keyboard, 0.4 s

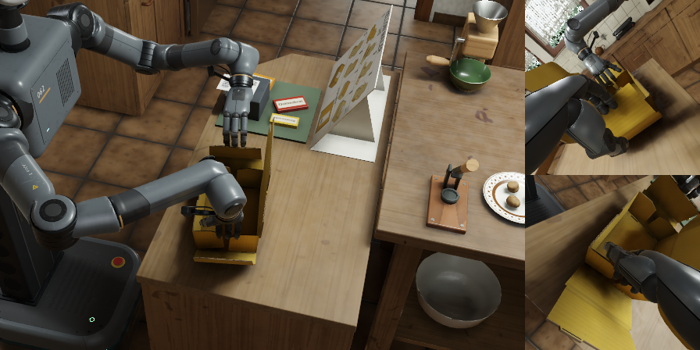R -43 1304 1025, 2 94 -33, 3 33 94, 0, tips 67 95 80, 27 81 104, 6 84 111, -16 79 106. L -30 1257 1361, 1 94 -34, 8 34 94, 50, tips 17 -14 123, 27 -79 124, 6 -82 125, -16 -80 121. Base. Camera 2179, 3 72 70, 100 -4 0

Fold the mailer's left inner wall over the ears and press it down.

L> a3 f5 s53 i3 middle 0 1 -1
